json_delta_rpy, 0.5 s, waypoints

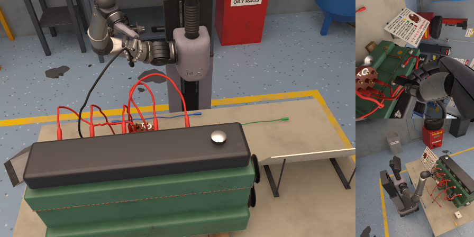R 416 -264 467, 60 -20 -78, 28 96 -3, 8, tips 14 36 103, 18 56 106, 5 57 107, -9 32 49. Base. Camera 1331 -174 1102, -69 5 -72, 11 99 -4

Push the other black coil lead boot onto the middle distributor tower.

{"arm": {"position": {"x": 16.9, "y": 18.5, "z": -68.4}, "rotation": {"roll": 0.0, "pitch": 0.0, "yaw": -0.5}, "grip": 0.00, "thumb": {"thumb_x": 1.1, "thumb_y": 18.1, "thumb_z": -8.7}, "index": {"index_x": -1.0, "index_y": -10.4, "index_z": -2.8}, "middle": {"middle_x": -0.2, "middle_y": -11.5, "middle_z": -4.5}, "ring": {"ring_x": 0.0, "ring_y": 0.5, "ring_z": 0.6}}, "base": {"forward": -0.2, "left": 0.4, "turn_left": 0.0}}
